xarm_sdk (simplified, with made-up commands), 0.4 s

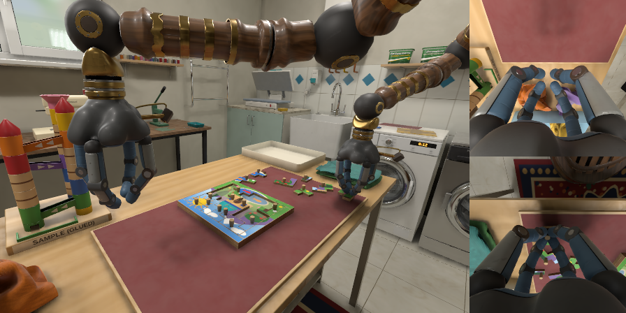R 305 -373 53, 1 0 -100, 84 54 0, 8, tips 0 -15 179, 14 0 179, 0 13 180, -14 0 179. L 657 246 180, 0 0 -100, -84 -54 0, 22, tips 0 20 179, 21 0 179, 0 -21 179, -21 0 179. Camera 261 460 388, 51 -80 -30, -84 -54 3
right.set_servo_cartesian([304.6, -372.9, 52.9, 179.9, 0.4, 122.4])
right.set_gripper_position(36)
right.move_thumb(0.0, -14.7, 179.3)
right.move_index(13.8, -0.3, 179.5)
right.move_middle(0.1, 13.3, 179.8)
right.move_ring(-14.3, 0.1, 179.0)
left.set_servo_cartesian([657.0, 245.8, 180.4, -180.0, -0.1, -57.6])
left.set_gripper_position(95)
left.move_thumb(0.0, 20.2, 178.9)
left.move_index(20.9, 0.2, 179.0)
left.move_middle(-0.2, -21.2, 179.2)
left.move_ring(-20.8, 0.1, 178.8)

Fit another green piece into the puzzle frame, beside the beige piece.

right.set_servo_cartesian([326.1, -349.2, 90.8, 180.2, 0.1, 131.6])
right.set_gripper_position(0)
right.move_thumb(0.0, -3.7, 173.3)
right.move_index(-1.2, -0.3, 170.5)
right.move_middle(0.1, -2.7, 169.8)
right.move_ring(0.7, 0.1, 170.0)
left.set_servo_cartesian([656.5, 245.9, 180.8, -180.0, -0.1, -57.6])
left.set_gripper_position(92)
left.move_thumb(0.0, 19.9, 178.5)
left.move_index(21.5, 0.2, 178.9)
left.move_middle(-0.2, -21.4, 178.8)
left.move_ring(-20.9, 0.1, 178.8)
